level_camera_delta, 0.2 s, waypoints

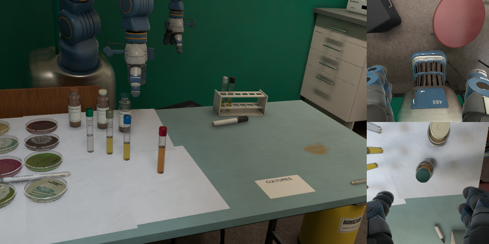R -108 363 1051, 4 100 -7, -8 7 99, 102, tips 0 -64 117, 15 61 118, -15 61 118. L -11 388 1668, 0 100 0, 34 0 -94, 115, tips 0 72 116, 15 -71 117, -15 -71 117. Camera 513, 3 41 91, 100 -8 0

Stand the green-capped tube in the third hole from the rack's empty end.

R495494484492541489483t500510499i500490499m500490499 L500500500
